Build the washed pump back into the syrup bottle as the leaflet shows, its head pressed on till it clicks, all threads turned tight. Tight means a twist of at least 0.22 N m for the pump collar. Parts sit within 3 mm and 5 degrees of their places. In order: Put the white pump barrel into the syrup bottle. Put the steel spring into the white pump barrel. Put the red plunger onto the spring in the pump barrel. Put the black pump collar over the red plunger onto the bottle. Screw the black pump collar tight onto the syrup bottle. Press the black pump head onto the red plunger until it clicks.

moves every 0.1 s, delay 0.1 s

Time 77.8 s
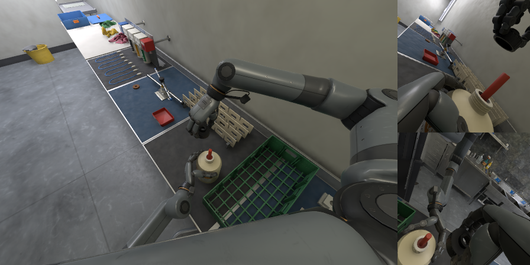C553 R505610332499600501421500439047t517515624i526578625m506577625r486542556e599558305 L510652321582521553554500416096t518520618i528401625m506396625r482398622e432621209 E490553

R515500479499490500500 Li501508501r499503501
Li501508502r499503501
R500500500 Li501508502r499503501
Li501508502r499503501
R500500500 Li501508502r499503500
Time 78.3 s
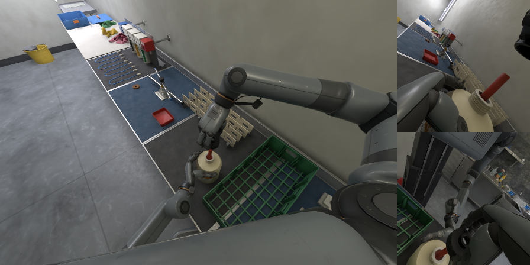C553 R512610323500600500431500428047t517515624i526578625m506577625r486542556e603557301 L510652321582521553554500416096t517520618i528401625m506396625r482398622e432621209 E490553

R500500500500499500500 Li501508502r499503500
R501500500 Li501508501r499503500
R501500500 Li501508501r499504501
Li501508501r499504501
Li501507502r499504501
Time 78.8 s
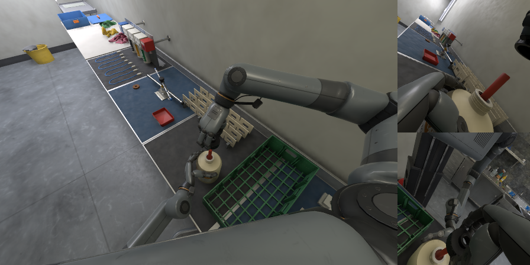C553 R512610323500600500432500427047t517515624i526578625m506577625r486542556e603557301 L510652321582521553554500416096t517521618i528401625m506396625r482398622e432621209 E490553

Li501507502r499504501
Li501508502r499504501
Li501508501r499503501
R499500500 L499500501500499500500i501508501r499503501 B500500499
Li501508501r499503501 B500500498
R498500500 L499500500t498492503i501507502r499503501 B500500496
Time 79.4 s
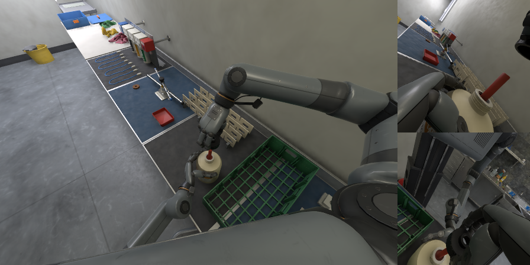C553 R512610323500600500432500427047t517515624i526578625m506577625r486542556e603557301 L510652321582521553555500416096t517521618i528401625m506396625r482398622e433621209 E490553

L498501500i501507502r499503500 B500500494
R498500501 L498501500i501508502r499503500 B500500493
R497500501500499500500 L498501500500499500500t498492502i501508501r499503500 B500500492
R496500501500498500500 L498501500i501508502r499504501 B500500491
R496500500 L497501500500499500500i501508502r499504501 B500500489
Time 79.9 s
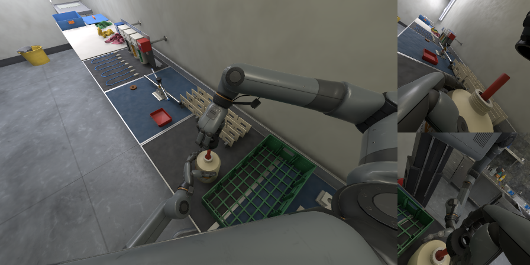C553 R511610323500600500432500426047t517515624i526578625m506577625r486542556e602557302 L508652321581521554556500417096t518520618i528401625m506396625r482398621e433621208 E490553

R495500500500498500500 L495500500500498500500i501508501r499504501 B500500488
R493500501 L494501500500498500500i501509501r499504501 B500500488
R492500501500498500500 L494501500500498500500i501508501r499504501 B500500487
R491500500500498500500 L492500500500498500500i501508502r499504501 B500500486
R491500500500497500500 L491501499500497500500i501508502r499504501 B500500485
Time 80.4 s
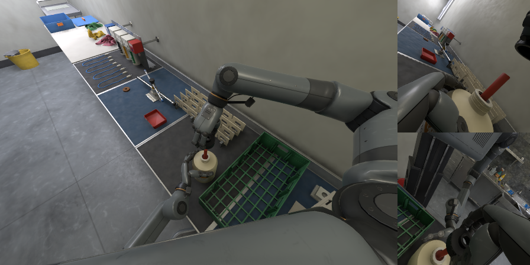C553 R507610323500600500435500424047t517515624i526578625m506577625r486542556e599559305 L505652322579521557558500419096t517520618i528401625m506396625r482398622e432621206 E490553

R490499500500497500500 L491501499500497500500i501508502r499504501 B500500484
R489499500500497500500 L491500499500497500500i501508501r499503501 B500500483
R488500500500497501500 L490500499500497500500i501508501r499503501 B500500481
R488500500500497501500 L489501500500497500500i501508501r499503501 B500500481
R488500500500497500500 L488501500500496500500i501508502r499503501 B500500480
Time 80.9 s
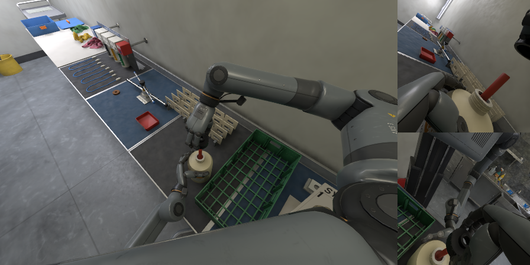C553 R501610323499600500439499420047t517515624i526578625m506577625r486542556e593561309 L499652321576521561563500422096t517520618i528401625m506396625r482398622e432620203 E490553

R487500500500496500500e486499509 L487500499500496500500i501508502r499503501 B500500480
R486500500501496500500 L486500498500496500500i501508502r499503500 B500500479
R485500500501496500500 L486500499501496499500i501508501r499503500 B500500478
R485500498500496500500 L486501498501496499500i501508501r499503500 B500500477
R484500498500496500500 L486500498500496500500i501508501r499504501 B500500477
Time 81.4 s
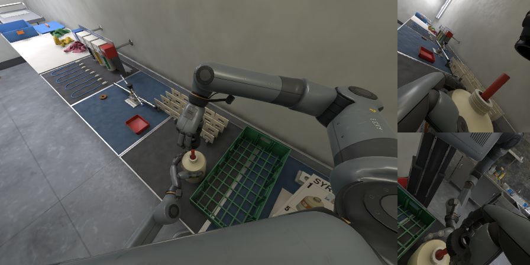C553 R494610323500600500445500416047t517515624i526578625m506577625r486542556e586561313 L491652321572521567568500427096t518520618i528401625m506396625r482398622e432619200 E490553

R484499498500496500500 L485500497500495500500i501508502r499504501 B500500477
R484499498500495500500 L485500497500495500500i501508502r499504501 B500500477
R483500498500495500500 L484500497500495500500i501508502r499504501 B500500476
R483500497500496501500 L484500497500495500500i501508501r499504501 B500500475
R483500497500496501500 L484500496500495500500i501508501r499504501 B500500474
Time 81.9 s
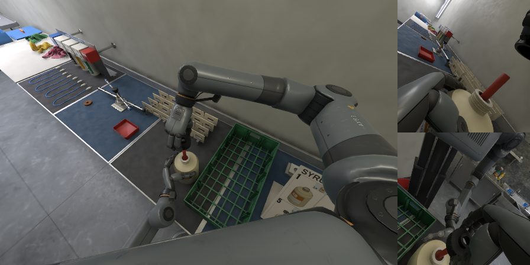C553 R485610321500600500453500412047t517515624i526578625m506577625r486542556e576563317 L483652319566521572574500433096t517520618i528401625m506396625r482398622e432617195 E490553

R483500497500495500500 L484500496500495500500i501508501r499504501 B500500474
R482500496500495500500 L484500496501495500500i501507502r499504501 B500500475
R482500495500495500500 L484500495501495500500i501507502r499503501 B500500475
R482500495500495500500 L483500495500495500500i501508502r499503501 B500500475
R482500495500495500500 L483500494500495500500i501508501r499503501 B500500474
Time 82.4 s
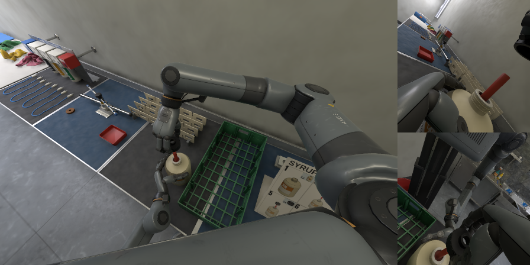C553 R475610319500600500461500408047t517515624i526578625m506577625r486542556e566564319 L474652317559521578580500440096t517520618i528401625m506396625r482398622e431615191 E490553

R483500495500495500500e480496504 L484500494500495500500i501508501r499503501 B500500475
R483500494500495500500 L484500494500495500500i501508501r499503500 B500500475
R482499494501495501500 L483500493501495500500i501508502r499503500 B500500475
R483500494501495501500 L483500493501495500500i501507502r499503500 B500500475
R483499493500495500500 L484500493500495500500i501508502r499504501 B500500476
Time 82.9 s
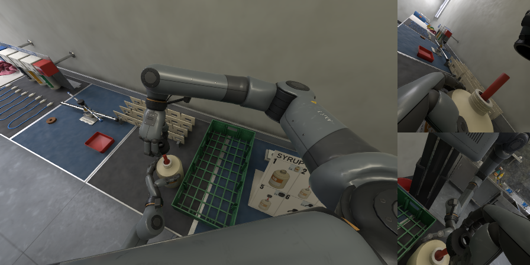C553 R466610316499600500470500405047t517515624i526578625m506577625r486542556e555563321 L464652314551521583585500447096t518520618i528401625m506396625r482398622e431613186 E490553

R483500493500495500500 L485500493500495500500i501508501r499504501 B500500477
R483500493500495500500 L485500492500495500500i501508501r499504501 B500500477
R484500493500495500500 L485500492500495500500i501508501r499503501 B500500477
R485499492500496500500 L486500492501495500500i501507502r499504501 B500500477
R486500493500496500500 L486500492501495500500i501507502r499504501 B500500478
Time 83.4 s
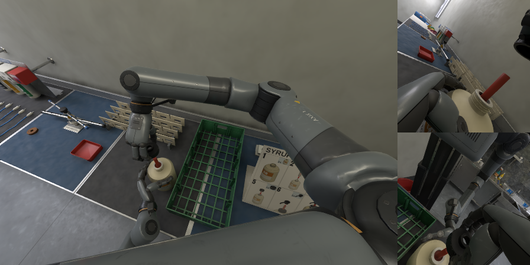C553 R457610312500600500479500402047t517515624i526578625m506577625r486542556e545563320 L456652310543521587590500456096t517520618i528401625m506396625r482398622e432610182 E490553

R486500493500496500500 L486500492500496500500i501508502r499503501 B500500479
R486500492500495500500 L487500492500496500500i501508501r499503501 B500500480
R486500492500496500500 L487500492500496500500i501508501r499503501 B500500481
R487500492500496501500 L488500492500496500500i501508501r499503500 B500500482
R488499493500496501500 L489500492500496500500i501507501r499502500 B500500482
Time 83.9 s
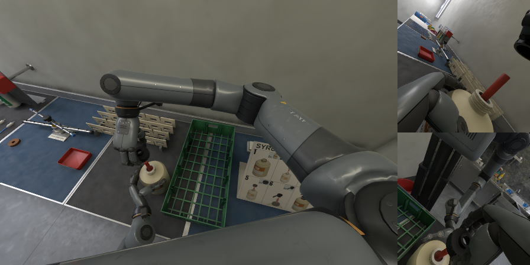C553 R449610308500600500486500401047t517515624i526578625m506577625r486542556e536563319 L448652306537521591593499463096t517520618i528401625m506396625r482398622e432608178 E490553

R488499493501496500500 L489500493501496500500i501507502r499503500 B500500483
R489500493501497500500 L490500493501496500500i501507502r499504501 B500500484
R489500493500497500500e487496497 L490500493500496500500i501508502r499504501 B500500485
R490500493500497500500e487495497 L491500493500497500500i501508501r499504501 B500500486
R491500494500497500500 L491500493500497501500i501508501r499503501 B500500487
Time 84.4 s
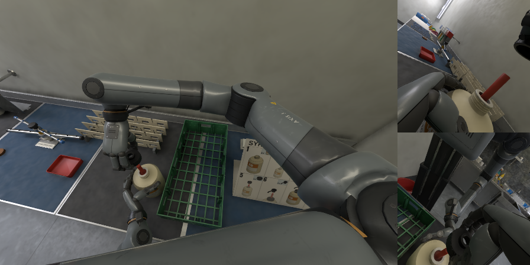C553 R443610304500600500493500400047t517515624i526578625m506577625r486542556e528562317 L443652302530521593595499470096t517520618i528401625m506396625r482398622e433606176 E490553

R492500494500497500500 L491500493500497501500i501508501r499503501 B500500489
R492500494500497500500 L492500494500497500500i501507501r499503501 B500500489
R493499495500498500500 L493501495500498500500i501507502r499503500 B500500491
R493499495500498500500 L494501495500498500500i501507502r499502500 B500500492
R494500496500498500500 L495500495i501508502r499502500 B500500493
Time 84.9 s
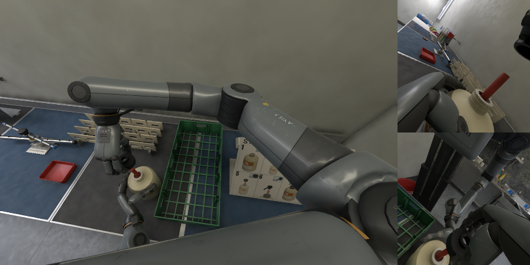C553 R439610301500600500498500400047t517515624i526578625m506577625r486542556e523561314 L438652299525521594597500474096t518521618i528401625m506396625r483398622e433604174 E490553

R495500496 L495500495500498500500i501508501r499503501 B500500494
R496500497500499500500 L496501496i501508501r499503501 B500500495
R496500497 L497501497i501508501r499503501 B500500497
R497500498500499500500 L497501497500499501500i501508501r499502500 B500500498
R497500498500499500500 L497501498i501508502r499502500
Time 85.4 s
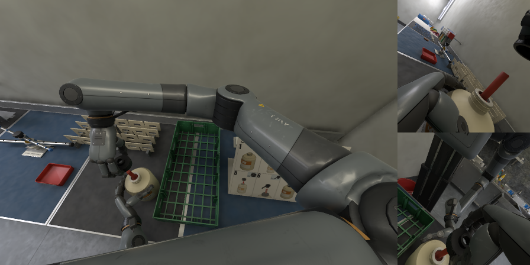C553 R437610300500600500500500400047t517515624i526578625m506577625r486542556e520561313 L436652297523521595597499477096t519521618i528401625m506396625r483399622e433603173 E490553

R498500498500499500500 L498501498t496492502i501507501r499502500
R498500499500499500500 L498501498i501507502r499503500
Li501508501r499503500
Lt495492502i501508501r499503500
Li501508501r499503501
Li501507502r499504501
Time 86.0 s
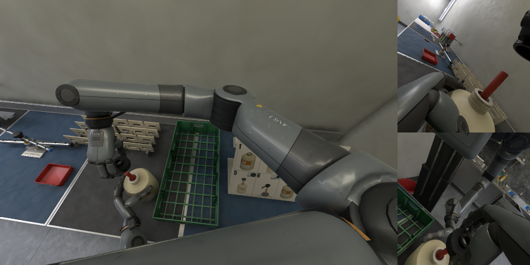C553 R436610299500600500502500400047t517515624i526578625m506577625r486542556e519561312 L435652296522521595597500477096t519521618i528401625m506397625r483399621e433602172 E490553

Li501507502r499504501
Li501508502r499503500
Li501508501r499503500
L500500500500500500500i501508501r499503500
L501500501499500501500i501507501r499503501
L501501502498500502500i501507501r499504501
L502501503498500502500i501507502r499504501
